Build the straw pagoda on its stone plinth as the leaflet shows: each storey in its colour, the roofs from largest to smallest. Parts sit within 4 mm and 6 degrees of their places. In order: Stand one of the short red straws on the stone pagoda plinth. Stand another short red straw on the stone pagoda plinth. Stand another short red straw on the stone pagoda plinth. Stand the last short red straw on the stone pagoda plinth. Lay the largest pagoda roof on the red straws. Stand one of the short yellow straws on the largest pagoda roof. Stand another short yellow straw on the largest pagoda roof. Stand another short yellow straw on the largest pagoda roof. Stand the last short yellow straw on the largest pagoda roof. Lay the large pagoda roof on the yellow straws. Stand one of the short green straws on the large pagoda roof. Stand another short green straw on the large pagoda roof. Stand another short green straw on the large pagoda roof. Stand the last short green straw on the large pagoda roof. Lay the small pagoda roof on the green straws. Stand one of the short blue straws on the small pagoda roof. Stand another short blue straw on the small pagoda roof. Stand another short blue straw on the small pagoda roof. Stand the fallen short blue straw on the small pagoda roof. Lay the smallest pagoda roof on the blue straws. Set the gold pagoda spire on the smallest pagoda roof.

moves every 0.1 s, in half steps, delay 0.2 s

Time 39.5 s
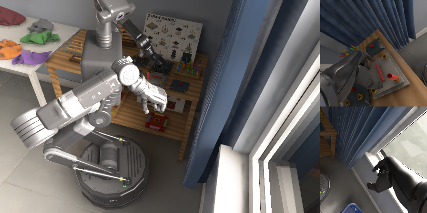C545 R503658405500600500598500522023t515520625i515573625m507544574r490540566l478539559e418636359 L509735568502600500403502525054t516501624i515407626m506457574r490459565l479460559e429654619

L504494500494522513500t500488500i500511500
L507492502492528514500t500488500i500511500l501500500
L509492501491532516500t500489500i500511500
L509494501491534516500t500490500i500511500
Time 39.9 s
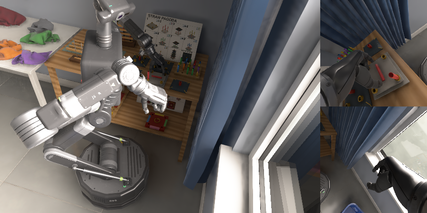C545 R503658405500600500598500522023t515520625i515573625m507544574r490540566l478539559e418636359 L509734568497600498406498533044t516494624i515413626m506457574r490460566l478461560e430655619

L510494498489534517500t500491500i500512500
L510496498489534517500t500491500i500506500
L509496496489534517500t500499500
L507496497489534517500t500497499i500507498m500500499r500500499l500500499
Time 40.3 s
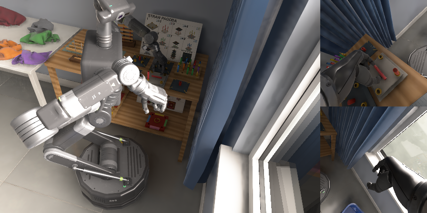C545 R503658405500600500598500522023t515520625i515573625m507544574r490540566l478539559e418636359 L510733568485599493416491554024t516481625i515427626m506457574r490460566l479461560e433658620

L507496497491534516500t500499500i500503500m500500501r500500501l500499500
L508496499492534518500i500502500m500500501l500499500e548534497
L510498498492534518500t500495499i500504499m500500499r500499499l500500499e554530495
L510498498491534516500t499500500i499500500m500499500r500499500l500501500
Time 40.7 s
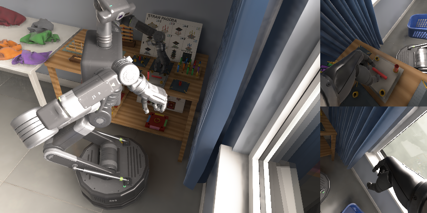C545 R503658405500600500598500522023t515520625i515573625m507544574r490540566l478539559e418636359 L511732568472596491433487573016t516476624i515434625m506457574r490460565l479461559e441666620

L509498496490534519500t499499500
L507498497490534519500i500497501m500500501r500500501
L509498496492534518500t500499500i500499500
L510500498491532516500
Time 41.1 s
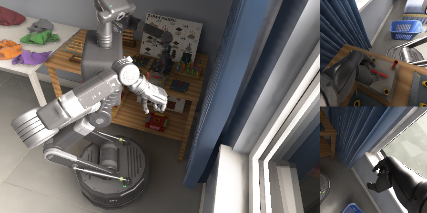C545 R503658405500600500598500522023t515520625i515573625m507544574r490540566l478539559e418636359 L512732568458591494455485588015t515475624i515434625m506456574r490459566l478461559e453673618

L509500496492534518500
L509500496492534518500
L509500496491534516500
L509502496491532516500
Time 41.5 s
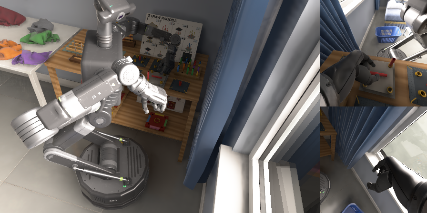C545 R503658405500600500598500522023t515520625i515573625m507544574r490540566l478539559e418636359 L513731567446584499479488597014t515474624i515433625m506456574r490460566l478461559e465680614

L509502496491532516500
L509504495492534518500
L509506495491532516500e552506468
L505508496494524513500e540498476
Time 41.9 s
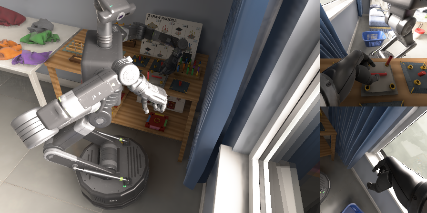C545 R503658405500600500598500522023t515520625i515573625m507544574r490540566l478539559e418636359 L514731567438578508504494600014t515474624i515433625m506456574r490460566l478461559e476684608

L502510499497516508500e527494486
Le512500493
L503502501
L501500502500500500500
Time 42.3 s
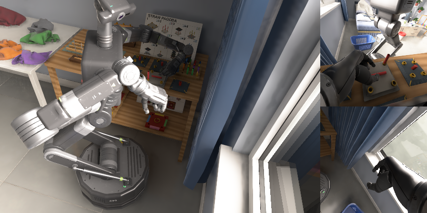C545 R503659405500600500598500522023t515520625i515573625m507544574r490540566l478539559e418636359 L515733566433572516523500597014t515474624i515433625m506456574r490460566l478461559e485685603

L500500500
hold
hold
hold
L500500500
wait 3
L502516499t500498500i500502500e505498496
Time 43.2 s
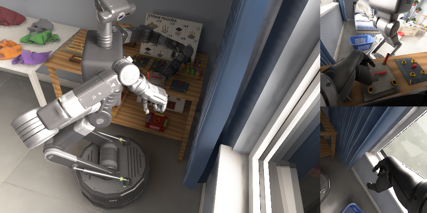C545 R503658405500600500598500522023t515520625i515573625m507544574r490540566l478539559e418636359 L515733566433572516523500597014t515474624i515433625m506456574r490460566l478461559e485685603

L502532499t501493499i501507499m500500497r500500498l501499498e511498494
L502538499t500498500i500502500m500500499r500501500l501500500e510502492
L501534502t500501500i500499500m500500501
L501524502r500500501l500500501
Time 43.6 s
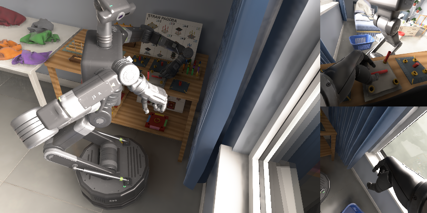C545 R503659405500600500598500522023t515520625i515573625m507544574r490540566l478539559e418636359 L515738566433572517524500597009t515470624i516437625m506456573r490460565l479461559e486685602

L500516500
hold
L502502499
hold
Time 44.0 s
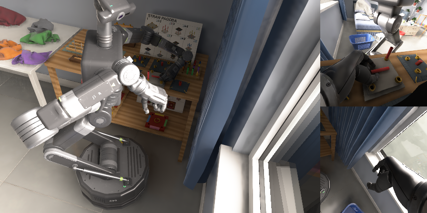C545 R503658405500600500598500522023t515520625i515573625m507544574r490540566l478539559e418636359 L515742566433572516523500597012t516472624i515434625m506456575r490460566l479461559e487687601

L501500502
Li499499500
Lt499496500i500504500
hold
Lt499496500
Lt499496500i500505500
hold
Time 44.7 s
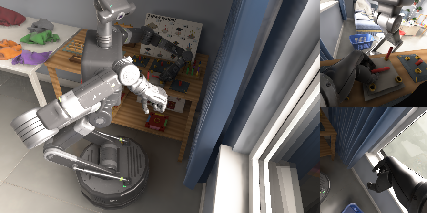C545 R503658405500600500598500522023t515520625i515573625m507544574r490540566l478539559e418636359 L515742566433572516524500597009t516470624i516436625m506456575r490460566l479461559e487687601

Lt499496500i500505500
Lt499496500i501505500
Lt499496500i501505500
Lt499499500i500501500
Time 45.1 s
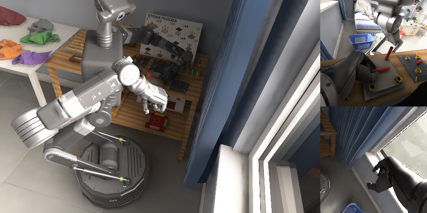C545 R503658405500600500598500522023t515520625i515573625m507544574r490540566l478539559e418636359 L515742566433572517523500597003t516467624i516441626m506456575r490460566l479461559e487687601

Lt499495498i500505498m500500498r500500499l500500499
Lt500492497i501507497m500500497r500500497l501500497
Lt499494498i501506498m500500497
L500492500499502498500i501505499m500500497r500500497
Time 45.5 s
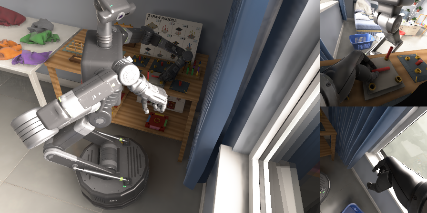C545 R503658405500600500598500522023t515520625i515573625m507544574r490540566l478539559e418636359 L515742566433572517523500597001t516466625i516444626m506456574r490460566l478461559e487687601

L500478500497502493500m500500497r500500497l500499498
L500466500492502484500m500500497r500499498
L497462503488504475500t501495499r500499498
L495464504486506469500
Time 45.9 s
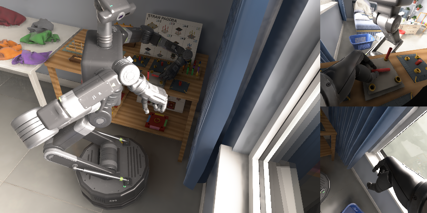C545 R503658405500600500598500522023t515520625i515573625m507544574r490540566l478539559e418636359 L515740566436575516525500597000t515465624i516444626m506456570r490460562l479460556e486686602

L496466501487504466500
L496468501485504467500
L496470501485506467500
L494472502485506467500
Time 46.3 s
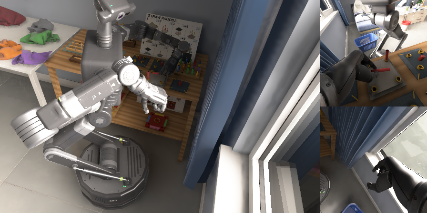C545 R503658405500600500598500522023t515520625i515573625m507544574r490540566l478539559e418636359 L515733566455589511528503596000t515465624i516444626m507456568r490459561l479460555e478681608

L494474502485504467500
L497474503485504465500
L497474503485506465500
L496476501487506466500
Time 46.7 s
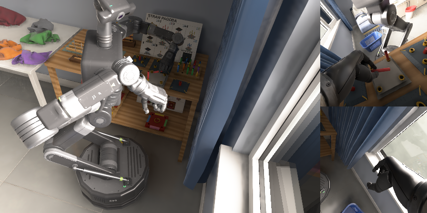C545 R503658405500600500598500522023t515520625i515573625m507544574r490540566l478539559e418636359 L515728566478598502533505594000t515465624i516444626m507456568r490459561l479460555e468677614

L496476500487504466500
L497478497485504465500
L496480495485506465500
L498482490485506465500
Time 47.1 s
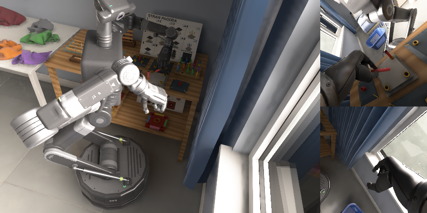C545 R503658405500600500598500522023t515520625i515573625m507544574r490540566l478539559e418636359 L515723566503600493538505592000t515465624i516444626m507456568r490459561l479460555e457672618

L500484487485506467500t502495499
L500488483485504467500
L499492481485504467500
L498498477485506465500
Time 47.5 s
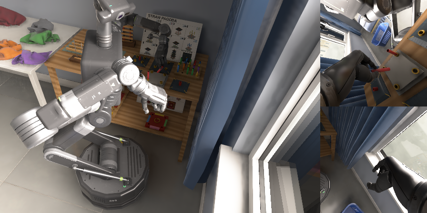C545 R503658405500600500598500522023t515520625i515573625m507544574r490540566l478539559e418636359 L515719564527595483543504590000t516465625i516444626m507456568r490459561l479460555e446667620

L499502475485506465500
L501508474485506465500
L501516474485506465500
L501522480487504471500
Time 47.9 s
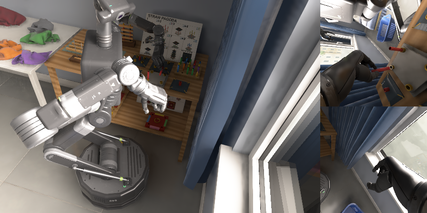C545 R503658405500600500598500522023t515520625i515573625m507544574r490540566l478539559e418636359 L515718558549583472547502588000t517465625i516444626m507456568r490459561l479460555e438662620

L500524489493502481500
L501520497496502489500
hold
hold
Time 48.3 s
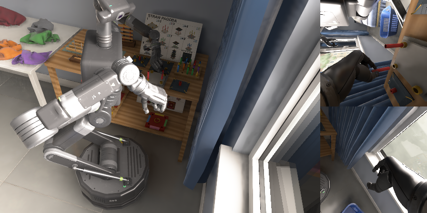C545 R503658405500600500598500522023t515520625i515573625m507544574r490540566l478539559e418636359 L515722554562570465549500587000t517465625i516444626m507456568r490459561l479460555e435660620

hold
L498510501
L496520501
L498522501
L500518500
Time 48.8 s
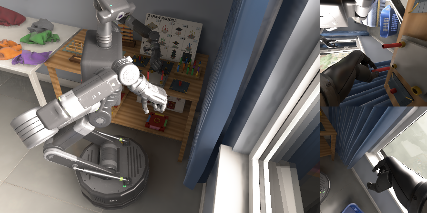C545 R503658405500600500598500522023t515520625i515573625m507544574r490540566l478539559e418636359 L515723555563569464550500587000t517465625i516444626m507456568r490459561l479460555e435660620

L502512499
L502510499
L502508499
L502508499
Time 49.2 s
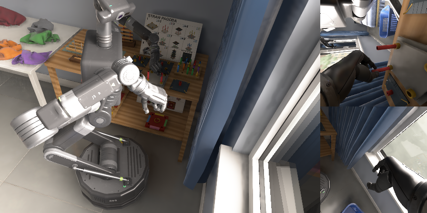C545 R503658405500600500598500522023t515520625i515573625m507544574r490540566l478539559e418636359 L515727555563569464550500587000t517465625i516444626m507456568r490459561l479460555e435661620

L502504499t498497499i500503499
hold
Lt498498501i500502501m500500506r500501505l500501505
hold
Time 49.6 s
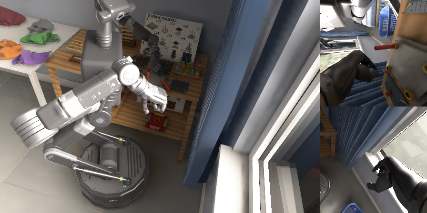C545 R503658405500600500598500522023t515520625i515573625m507544574r490540566l478539559e418636359 L515729555563569464550500587000t517461624i517448625m507456568r490459561l479460555e436662620

Lt499497500
Lt500497499i501503499l500500501
Lt500492497i501508497m500500498r500499499l500500498
Lt501495498i501506498m500500497r500500497l501500497
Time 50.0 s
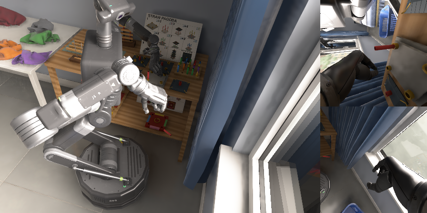C545 R503658405500600500598500522023t515520625i515573625m507544574r490540566l478539559e418636359 L515729555563569464550500587000t515461625i517448626m507456574r490460565l478461560e436662620

Lt500495499m500500497r500500497
Li501505499m500500497r500500497l501499498
Lm500500497l500499498
Lt500496498r500499498
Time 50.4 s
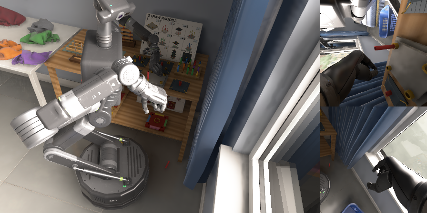C545 R503658405500600500598500522023t515520625i515573625m507544574r490540566l478539559e418636359 L515729555563569464550500587000t515460624i517449625m507456571r490460563l479461557e436662620

Lt501495498
Lt500495498
hold
hold
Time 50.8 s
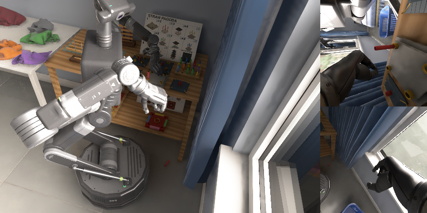C545 R503658405500600500598500522023t515520625i515573625m507544574r490540566l478539559e418636359 L515729555563569464550500587000t515460624i517449626m507456569r490459561l479460555e436662620

Lt500496499
L502496499i501504499
L502480499
L503472501
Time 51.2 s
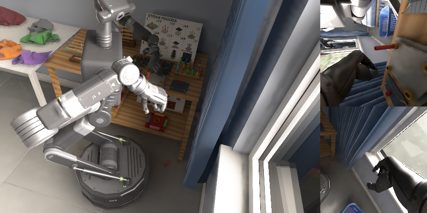C545 R503658405500600500598500522023t515520625i515573625m507544574r490540566l478539559e418636359 L515729555563569464550500587000t515460624i517449626m507456569r490459561l479460555e436662620

Lt500496498
hold
L502500499
L502494499i500503499
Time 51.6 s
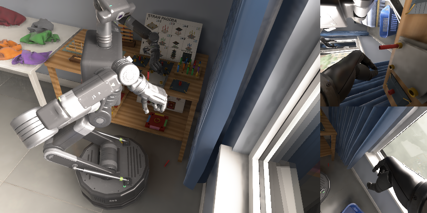C545 R503658405500600500598500522023t515520625i515573625m507544574r490540566l478539559e418636359 L515725555563569464550500587000t515460624i518449626m507456569r490459561l479460555e435660620

L502478499
L502460499
L504448499
L507446489
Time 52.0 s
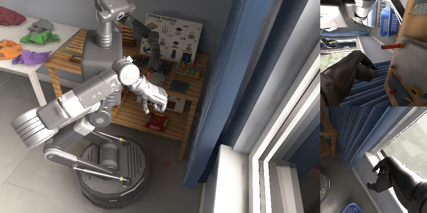C545 R503658405500600500598500522023t515520625i515573625m507544574r490540566l478539559e418636359 L515723555563569464550500587000t515461624i517450625m507456569r490459561l479460555e434660620

L514456469499498498500
L524474444500496496500
L534490419500494496500
L537502407500494496500
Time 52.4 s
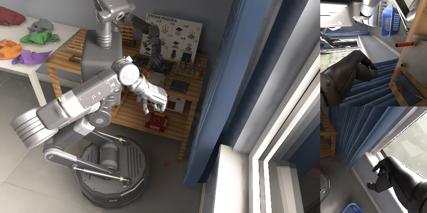C545 R503658405500600500598500522023t515520625i515573625m507544574r490540566l478539559e418636359 L516713551564569465549499587000t515461624i517450625m507456569r490459561l479460555e433658620

L539510400500494494500
L540516397500494494500
L538520402498492494500i500502499e591562474
L534522410498494494500t500496498e585552470
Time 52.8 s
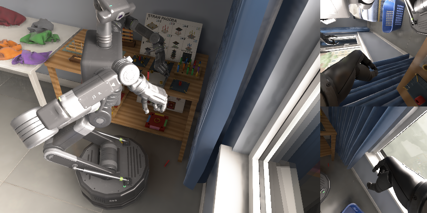C545 R503658405500600500598500522023t515520625i515573625m507544574r490540566l478539559e418636359 L524714531568566468545497589000t515461624i517450625m507456569r490459561l479460555e447670619

L529520425500496496500i501501499
L524518444501496497500
L516512462
L509508478
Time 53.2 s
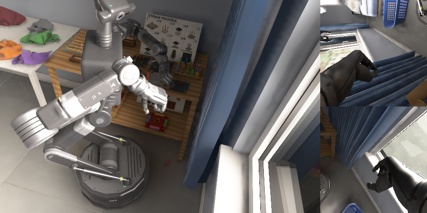C545 R503658405500600500598500522023t515520625i515573625m507544574r490540566l478539559e418636359 L531718513571564470542496591000t515462624i518451625m507456569r490459561l479460555e465682613

L505504492
hold
Lt500495499i500499500
hold
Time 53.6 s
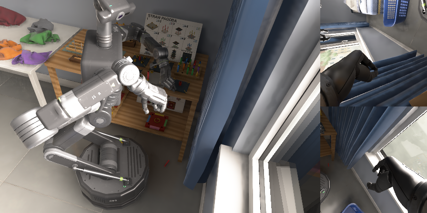C545 R503658405500600500598500522023t515520625i515573625m507544574r490540566l478539559e418636359 L533719509572564471541495591000t515462624i518451625m507456569r490459561l479460555e470686610

hold
Lt500496498
hold
L503500503
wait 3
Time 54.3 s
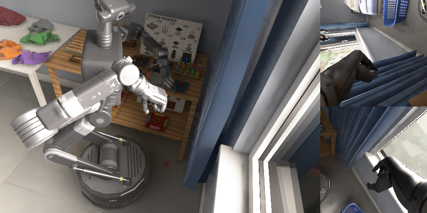C545 R503658405500600500598500522023t515520625i515573625m507544574r490540566l478539559e418636359 L533719510572563471541495591000t515463623i518451625m507456569r490459561l479460555e470686610

Lt500495499i501495501m499501501
Lt501494499m499500502
Li501496501
Lt500494499i501497501m500500502
Li501497501m500500502
Lt500495499m500500502
Li500497500m500500502
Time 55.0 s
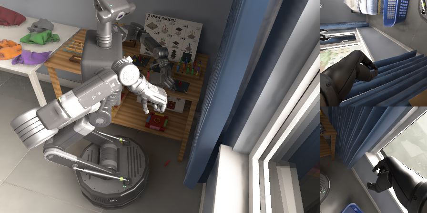C545 R503658405500600500598500522023t515520625i515573625m507544574r490540566l478539559e418636359 L533719510572563471541495591000t515460624i519449626m506457571r490459561l479460555e470686610

Lm500500502
Lm500500502
Lt500496500m500500502
Lm500500502
Lm500499502
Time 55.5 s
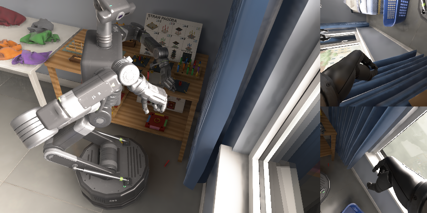C545 R503658405500600500598500522023t515520625i515573625m507544574r490540566l478539559e418636359 L533719510572563471541495591000t515458624i520447626m506457574r490459561l479460555e470686610

Lt501501500m500502500
Lm500499502
Lt501501500
Lt501501500i500498501m500499502
Lt500501500i500498501m500499502
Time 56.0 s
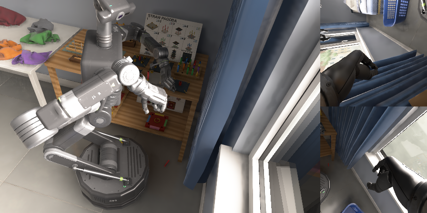C545 R503658405500600500598500522023t515520625i515573625m507544574r490540566l478539559e418636359 L533719510572563471541495591000t515459625i520447626m506457576r490459561l479460555e470686610

Lm500499502
Lt500501499i500498500m500499502
Lt500501499i500498500m500499502
Li500498500m500499502
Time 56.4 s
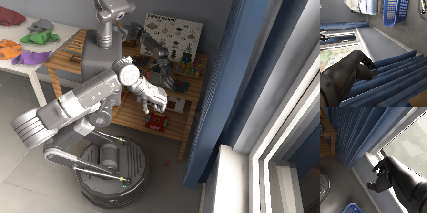C545 R503658405500600500598500522023t515520625i515573625m507544574r490540566l478539559e418636359 L533719510572563471541495591000t515461625i520446626m506455579r490459561l479460555e470686610

Lt500503500i500498501m500499502
Lt500504500i501498500m500499502
Lt500504500m500499502
Lt499505500i500498500m500499502
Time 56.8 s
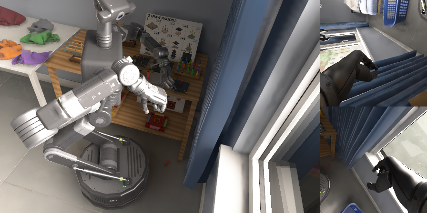C545 R503658405500600500598500522023t515520625i515573625m507544574r490540566l478539559e418636359 L533719510572563471541495591000t515462624i520448626m506454581r490459561l479460555e470686610

Lt499506501i500496501m500499502
Lt499506501i500496501m500499502 B501500494
Lt499506501i500496501m500499502 B502500483
Lt499505500i500496501m500499502 B503499470
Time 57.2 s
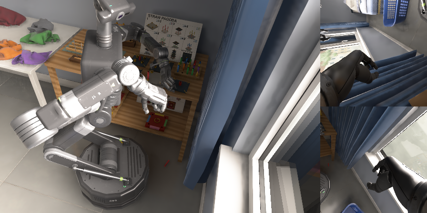C545 R503658405500600500598500522023t515520625i515573625m507544574r490540566l478539559e418636359 L533719510572563471541495591004t515468624i520445626m506453584r490459561l479460555e470686610

Li500496501m500499502 B504499459
Lt500501500i500496501m500499502 B505499449
Li500496501m500499502 B506499440
Lt500499500m500499502 B507498432
